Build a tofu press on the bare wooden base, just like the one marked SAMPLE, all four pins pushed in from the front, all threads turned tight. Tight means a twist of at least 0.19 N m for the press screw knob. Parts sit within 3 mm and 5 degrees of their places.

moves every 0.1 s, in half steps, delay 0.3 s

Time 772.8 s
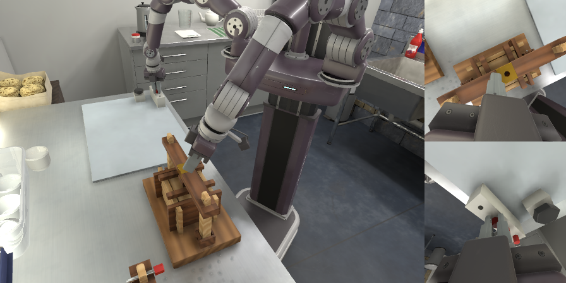C535 R438655567503598518401501511013e464535543 L487620382459591508519500598000e552522410

R504442500
R503442493498502501500
R500444458489506509500
R497448419479512520500
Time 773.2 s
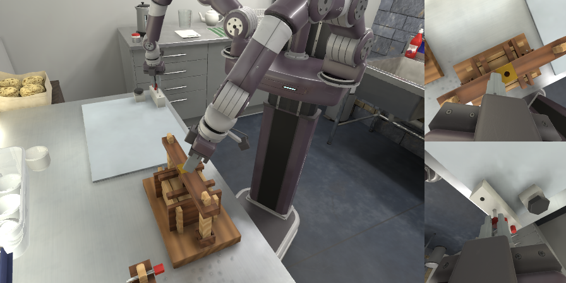C535 R438644567503598518401501511013e467526541 L487620382459591508519500598000e552522410

R494458400481518526500
R494468395485520526500
R493478405492516524500
R494484419497514521500
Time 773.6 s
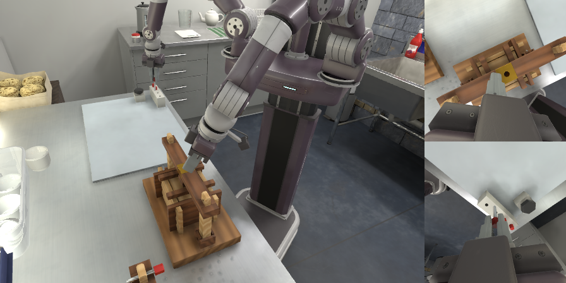C535 R437634552491599508403490520013e471514535 L487620382459591508519500598000e552522410

R494486426497514521500
R494488426495512522500
R494488426492510521500
R496490425492508521500
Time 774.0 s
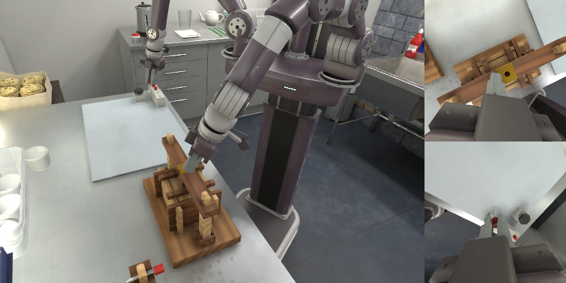C535 R435630535476597507408475532013e473508525 L487620382459591508519500598000e552522410

R496490415488510526500
R493486398482512535500
R496484387474510538500
R495484383468508539500
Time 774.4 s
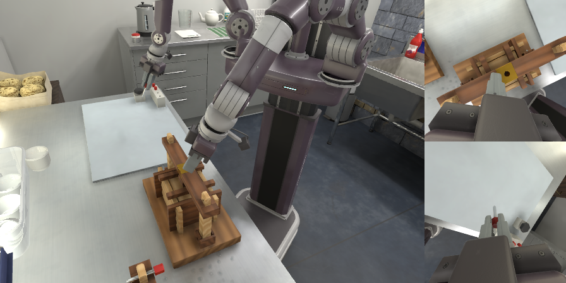C535 R434628518460592505417462540013e474507515 L487620382459591508519500598000e552522410

R500484382462506538500
R504482382460506534500
R512482384461508529500
R522484387467510523500
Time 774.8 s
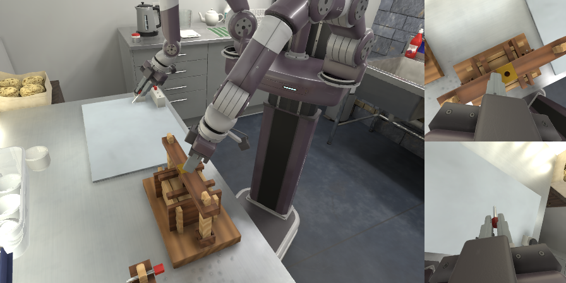C535 R433625494437577491433451556013e474511501 L487620382459591508519500598000e552522410

R534486392471514518500
R544488397473516514500
R558488407475518513500
R567488415475518513500
